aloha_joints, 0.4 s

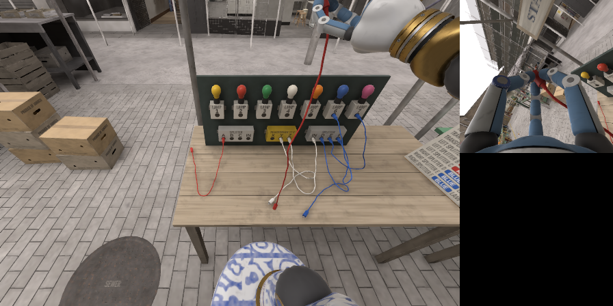R joints -18 -31 -34 107 79 44 93, 444 -26 739, 85 50 17, 14 9 -99, 12, tips 0 -11 146, 14 6 147, -14 6 146. Torso joints 568. Base. Head 0 46. Camera 21 152 774, 70 0 -72, 0 -100 0
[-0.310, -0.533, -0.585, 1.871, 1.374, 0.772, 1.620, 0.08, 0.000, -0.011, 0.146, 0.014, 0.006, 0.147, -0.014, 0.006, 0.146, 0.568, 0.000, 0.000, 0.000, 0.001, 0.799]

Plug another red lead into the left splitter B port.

[-0.310, -0.533, -0.584, 1.871, 1.373, 0.771, 1.621, 0.00, 0.000, -0.010, 0.145, 0.008, 0.005, 0.145, -0.009, 0.006, 0.144, 0.568, 0.000, 0.004, 0.000, 0.001, 0.799]
